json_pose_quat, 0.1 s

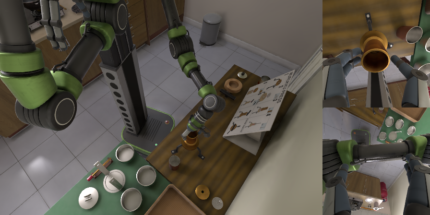R 110 -395 1627, 0 0 -100, 18 -98 0, 126, tips 0 -75 146, 12 74 147, -12 74 147. L 471 -285 1047, -6 -5 -100, -56 -82 8, 68, tips 0 43 145, 12 -42 147, -12 -43 147. Base. Camera 516 -704 1901, -25 50 -83, 91 41 -3
{"right": {"position": [0.110, -0.395, 1.627], "rotation": [0.001, -0.996, -0.088, 0.001], "gripper": 0.126, "thumb": [0.000, -0.075, 0.146], "index": [0.012, 0.074, 0.147], "middle": [-0.012, 0.074, 0.147]}, "left": {"position": [0.471, -0.285, 1.047], "rotation": [0.033, 0.955, -0.295, -0.021], "gripper": 0.068, "thumb": [0.000, 0.043, 0.145], "index": [0.012, -0.042, 0.147], "middle": [-0.012, -0.043, 0.147]}, "base": [0.000, 0.000, 0.000]}

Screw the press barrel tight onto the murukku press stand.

{"left": {"rotation": [-0.058, 0.993, -0.102, 0.000], "gripper": 0.070, "index": [0.012, -0.043, 0.147], "middle": [-0.012, -0.044, 0.147]}}
